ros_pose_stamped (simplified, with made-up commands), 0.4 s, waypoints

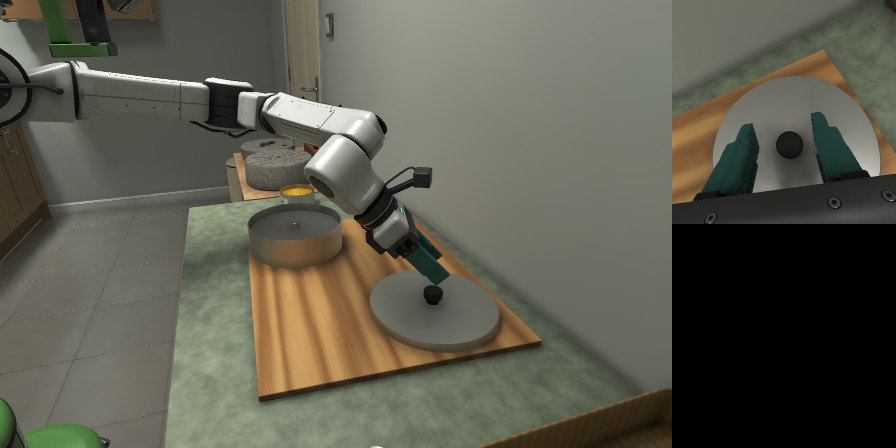R 970 -167 98, 68 -18 -71, -25 -97 0, 51. Base. Camera 708 -684 429, 18 89 -41, 98 -20 -2
pose: {position: {x: 0.9704, y: -0.1673, z: 0.0984}, orientation: {x: 0.918, y: -0.117, z: 0.375, w: 0.048}}
gripper: {position: 0.0515}
base: {forward: 0.0000, left: 0.0000, turn_left: 0.000}

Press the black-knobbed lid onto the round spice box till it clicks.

pose: {position: {x: 0.9723, y: -0.1685, z: 0.0907}, orientation: {x: 0.918, y: -0.118, z: 0.376, w: 0.049}}
base: {forward: 0.0000, left: 0.0003, turn_left: 0.000}
